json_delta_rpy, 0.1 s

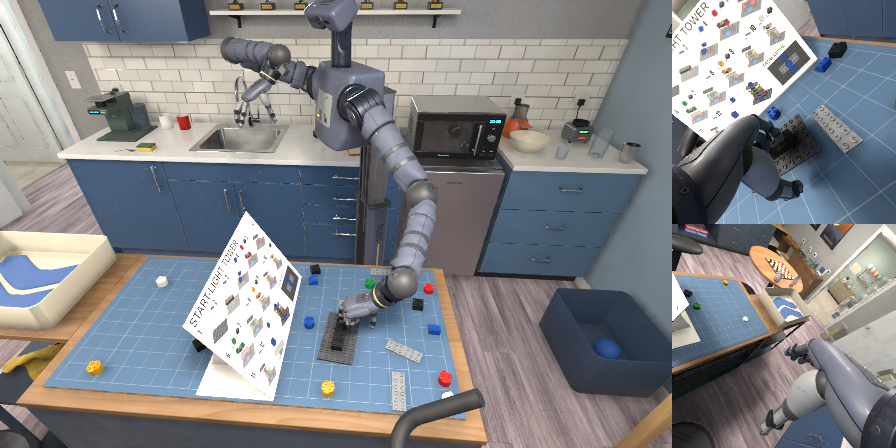R 373 11 446, 0 0 -100, 100 0 0, 96, tips 15 -12 123, 21 106 124, 4 106 125, -13 107 122, -28 104 102. L 296 630 48, 2 -2 -100, -80 60 -3, 45, tips 15 -6 124, 15 -88 125, 6 -44 74, -10 -40 66, -22 -39 60. Base. Camera 598 1170 819, -33 -75 -57, -91 41 -1

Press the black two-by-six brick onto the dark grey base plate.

{"left": {"position": {"x": 0.2, "y": -0.1, "z": 5.8}}}
